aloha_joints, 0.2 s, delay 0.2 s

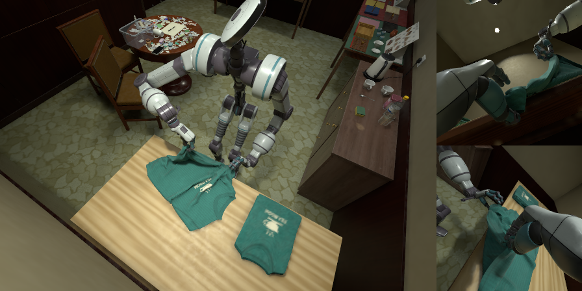R joints 52 53 -44 134 76 -73 -27, 456 -94 987, 11 -1 -99, 1 100 -1, 0, tips 15 58 150, 30 71 156, 5 76 157. L joints -19 13 -5 100 1 65 7, 372 185 806, 96 -26 -1, 0 1 -100, 89, tips 21 -5 154, 30 -112 155, 6 -116 155. Torso joints 517. Base. Camera 985 370 2012, -51 -24 -83, -49 87 5
[-0.330, 0.221, -0.092, 1.739, 0.022, 1.135, 0.117, 0.75, 0.021, -0.005, 0.154, 0.030, -0.112, 0.155, 0.006, -0.116, 0.155, 0.913, 0.920, -0.776, 2.344, 1.319, -1.266, -0.466, 0.00, 0.015, 0.058, 0.150, 0.030, 0.071, 0.156, 0.005, 0.076, 0.157, 0.517, 0.000, 0.000, 0.000]

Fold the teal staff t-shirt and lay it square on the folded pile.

[-0.331, 0.222, -0.092, 1.742, 0.022, 1.133, 0.117, 0.72, 0.021, -0.006, 0.153, 0.030, -0.109, 0.154, 0.006, -0.111, 0.155, 0.913, 0.920, -0.776, 2.345, 1.319, -1.266, -0.466, 0.00, 0.026, 0.085, 0.135, 0.029, 0.041, 0.142, 0.007, 0.055, 0.147, 0.517, 0.000, 0.000, 0.000]
